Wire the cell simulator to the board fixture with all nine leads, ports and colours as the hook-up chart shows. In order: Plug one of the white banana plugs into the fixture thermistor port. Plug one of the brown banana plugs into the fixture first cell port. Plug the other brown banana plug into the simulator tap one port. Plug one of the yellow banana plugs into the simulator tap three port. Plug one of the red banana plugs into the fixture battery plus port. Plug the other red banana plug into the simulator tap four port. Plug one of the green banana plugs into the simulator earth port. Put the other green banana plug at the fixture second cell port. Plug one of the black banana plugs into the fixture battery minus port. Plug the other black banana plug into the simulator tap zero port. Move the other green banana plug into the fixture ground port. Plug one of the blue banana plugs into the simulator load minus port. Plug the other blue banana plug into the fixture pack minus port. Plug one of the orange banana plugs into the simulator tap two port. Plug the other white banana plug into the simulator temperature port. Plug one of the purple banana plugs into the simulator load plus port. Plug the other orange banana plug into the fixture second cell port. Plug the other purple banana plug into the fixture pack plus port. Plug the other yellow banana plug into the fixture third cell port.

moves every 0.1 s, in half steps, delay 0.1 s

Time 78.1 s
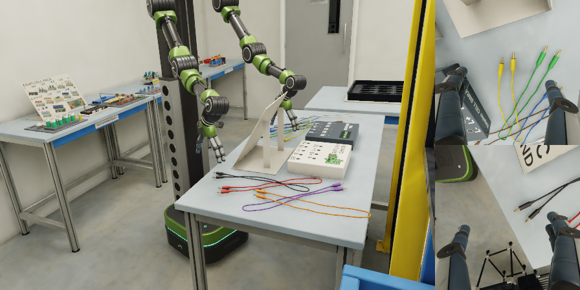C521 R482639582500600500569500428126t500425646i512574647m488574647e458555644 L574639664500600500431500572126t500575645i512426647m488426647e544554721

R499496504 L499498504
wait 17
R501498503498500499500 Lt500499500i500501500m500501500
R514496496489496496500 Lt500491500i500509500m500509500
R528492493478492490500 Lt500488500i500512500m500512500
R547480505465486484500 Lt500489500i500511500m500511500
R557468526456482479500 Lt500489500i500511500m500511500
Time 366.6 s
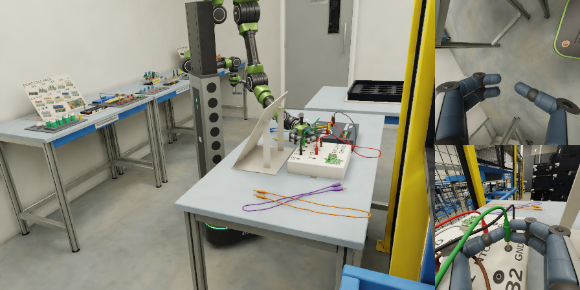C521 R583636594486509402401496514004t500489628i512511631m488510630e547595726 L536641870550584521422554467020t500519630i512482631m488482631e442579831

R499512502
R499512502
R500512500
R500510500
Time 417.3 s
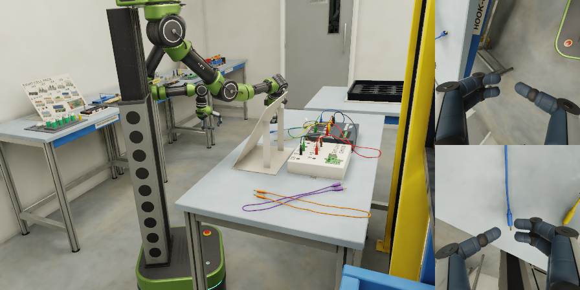C521 R564647698496600495529496404019t500482629i512518631m488517631e501582634 L488652709555584503417555496021t500520630i512482631m488482631e385588704

hold
hold
R497520495502500501500
R496540492
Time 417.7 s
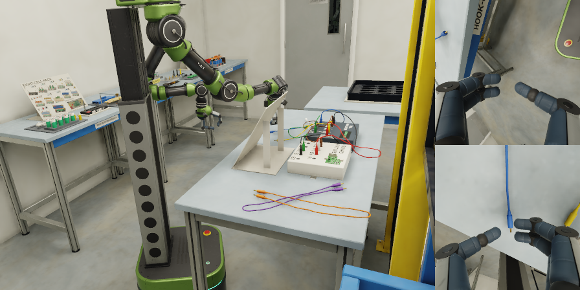C521 R564648698496600495530496405019t500482629i512518631m488517631e501582634 L487651709555584503417555496021t500520630i512482631m488482631e385588704

R495552490
R495548490
R494538492
R496530494
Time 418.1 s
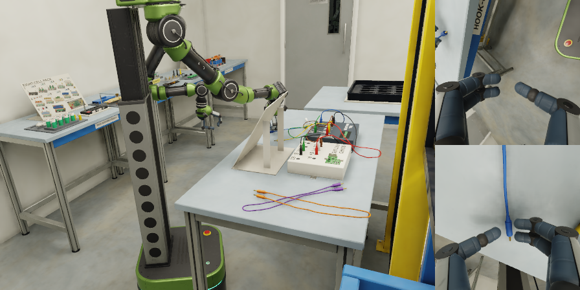C521 R563657697496600496530497405019t500482629i512518631m488517631e502582634 L488652709555584503417555496021t500520630i512482631m488482631e385588704

R497524497
R499520497
hold
R499510497
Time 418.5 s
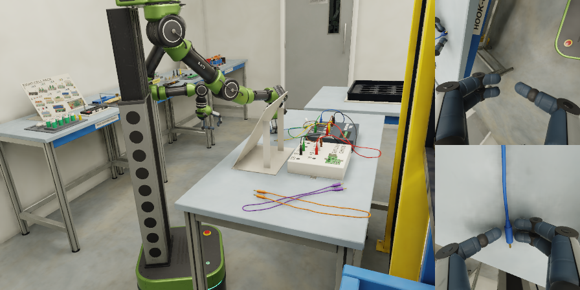C521 R563660697496600496530497405018t500483628i512518631m488517631e502581634 L487651709555584503417555496021t500520630i512482631m488482631e385588704

Rt500498502
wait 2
Rt500503502i500495500m500495500
hold
Ri500495500m500494500
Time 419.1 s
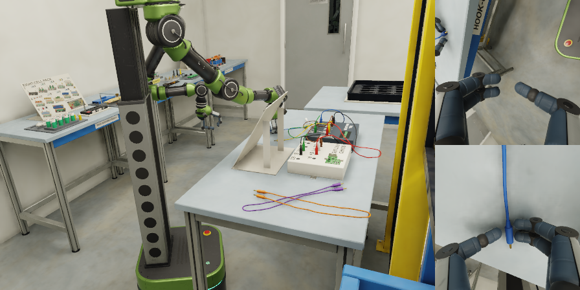C521 R563660697496600496530498405016t500483628i512517630m488516631e503581634 L487651709555583503417555496021t500520630i512482631m488482631e386588704

Rt500503501i500495500m500494499
Rt500503502i500495501m500494500
Rt500498502i500498501m500500499
Rt500501500i500499499m500498498
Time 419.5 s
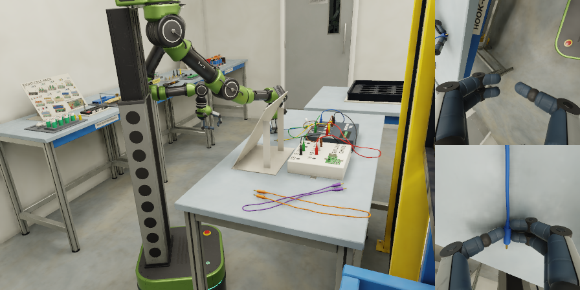C521 R563660697496600496530498405006t500488628i512511630m488511631e503581634 L487652709555583503417555496021t500520630i512482631m488482631e386588704

Rt500504497i500497497m500495496
Rt500507496i500495497m500493496
hold
hold
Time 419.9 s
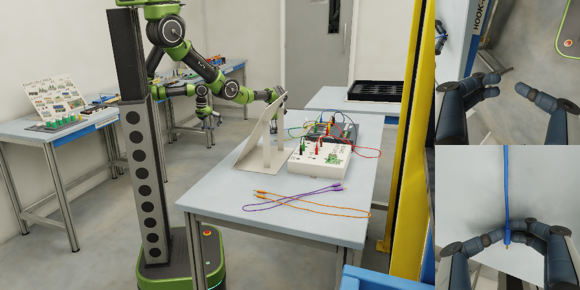C521 R563661697496600496530497405005t500488626i512511629m488510630e503581634 L487652709555584503417555496021t500520630i512482631m488482631e386588704

hold
R497490495i500495498m500493497
R496474494t500506497
R496458494t500507497i500494497
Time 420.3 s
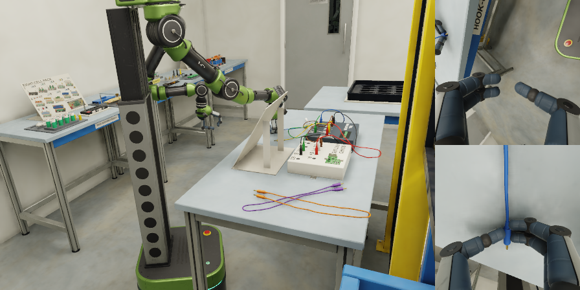C521 R563661697496600496530497405005t500488627i512510629m488510630e503581634 L487652709555584503417555496021t500520630i512482631m488482631e386588704

R495446490497498497500m500493496
R497432472479482482500
R501418454457464464500
R506416445441456455500
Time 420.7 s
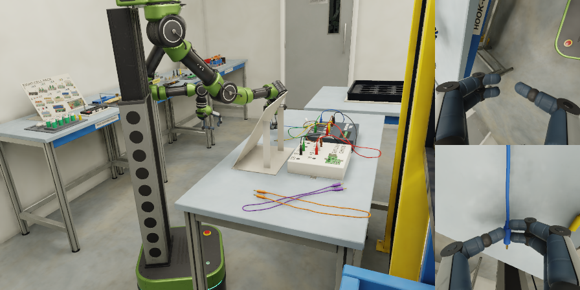C521 R563653695499600493532493406004t500489627i512510630m488510630e499584632 L488651709555584503417555496021t500520630i512482631m488482631e385588704

R512420445436458453500
R521418444435464455500
R528412442434470457500
R533406439435476461500
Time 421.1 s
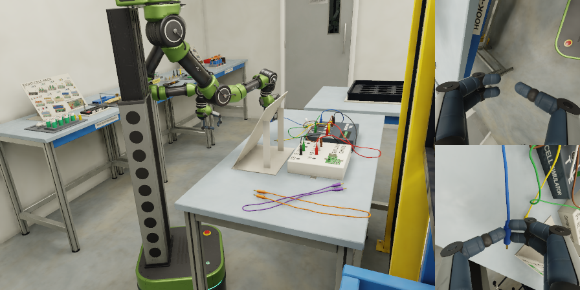C521 R566639685531588463546452425004t500489627i512510630m488510630e492588635 L487651709555584503417555496021t500520630i512482631m488482631e385588704

R538404437436482464500
R546406433441488469500
R553412431444492477500
R563422426448494485500
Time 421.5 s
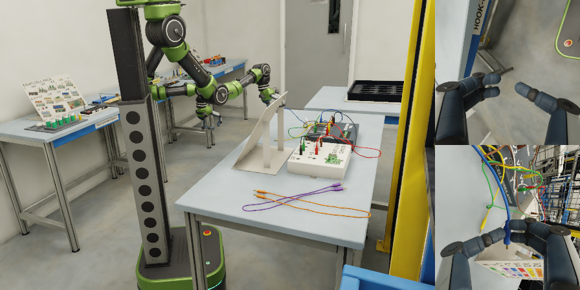C521 R573622674553561441540421454004t500489627i512510630m488510630e490587638 L487652709555584503417555496021t500520630i512482631m488482631e386588704

R571432423453496490500
R578448414461498497500
R581460411468498502500
R581472405476498509500
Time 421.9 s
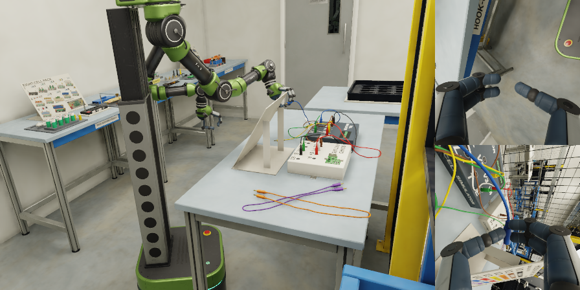C521 R585610661559538429535409480004t500489627i512510630m488510630e495583639 L488652709555584503417555496021t500520630i512482631m488482631e386588704

R578480402481496513500
R575486397489494515500
R570490393494492517500
R563494388500492519500
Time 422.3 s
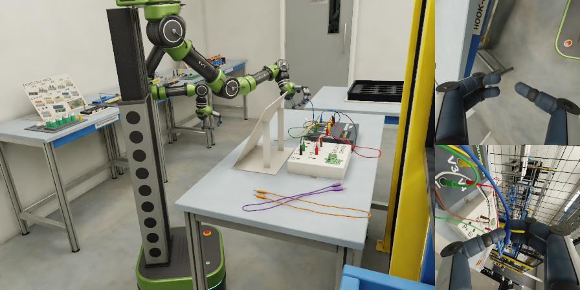C521 R599606644558533425541409492004t500489627i512510630m488510630e504579635 L487652709555584503417555496021t500520630i512482631m488482631e385588704

R558494386506490519500
R551494382511486517500
R544492378514482515500
R532488374518476510500
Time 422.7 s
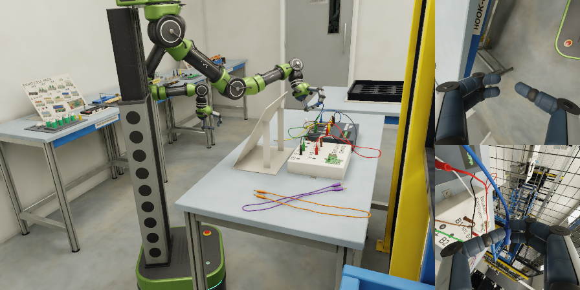C521 R610605625558541430552415493004t500489627i512510630m488510630e510579626 L488652709555584503417555496021t500520630i512482631m488482631e385588704

R522484372519470506500
R506478371517464499500
R491470372513460494500
R475466375504456489500
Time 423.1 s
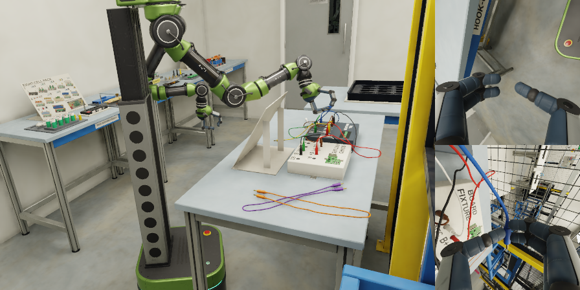C521 R616603604566551445557418493004t500489627i512510629m488510630e509585612 L488652709555584503417555496021t500520630i512482631m488482631e385588704

R461466377497456484500
R452470380487458481500
R444474384479460480500
R440478391470464481500
